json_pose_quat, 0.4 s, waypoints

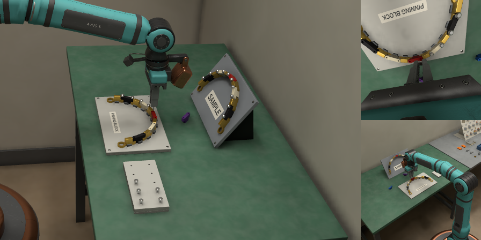R 644 158 72, 0 0 -100, -28 96 0, 10. Camera 738 -1436 1027, 0 84 -54, 99 6 9
{"arm": {"position": [0.644, 0.158, 0.072], "rotation": [0.000, 0.140, -0.990, -0.001], "gripper": 0.010}}

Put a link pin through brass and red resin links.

{"arm": {"position": [0.644, 0.157, 0.060], "gripper": 0.000}}
